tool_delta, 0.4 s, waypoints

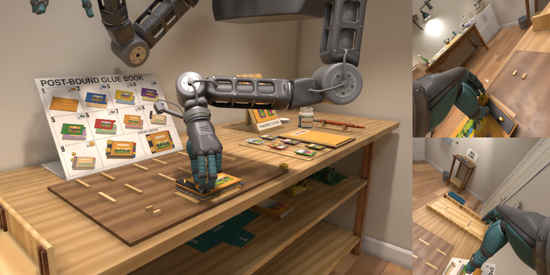R -331 -100 831, 0 100 0, -69 0 -73, 96, tips 15 -12 123, 21 106 124, 4 106 125, -13 107 122. L -11 281 701, 0 100 1, -38 0 93, 34, tips 15 -22 124, 23 -71 125, 7 -71 125, -10 -40 66. Base. Camera 333, 0 24 97, 100 0 0

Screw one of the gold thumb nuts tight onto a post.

R500500500 L500501500500500500490t500496500i500506500m500507500r500500500
